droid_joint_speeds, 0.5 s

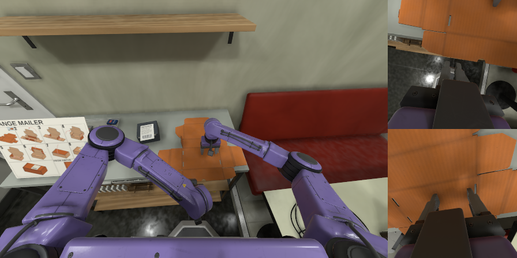R joints 62 27 103 88 -80 -108 89, 509 -85 15, 0 0 -100, 6 -100 0, 70. L joints 84 11 64 127 -91 -117 164, 314 21 31, 47 15 -87, 7 -99 -14, 14. Torso joints 808. Base. Camera 125 -1 661, 65 0 -76, 0 -100 0

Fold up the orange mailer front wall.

[0.00, 0.00, 0.00, 0.00, 0.00, 0.00, 0.00, 0.26, -0.04, 0.01, -0.03, -0.05, -0.10, 0.04, -0.06, 0.85, 0.000, 0.000, 0.000, 0.000]
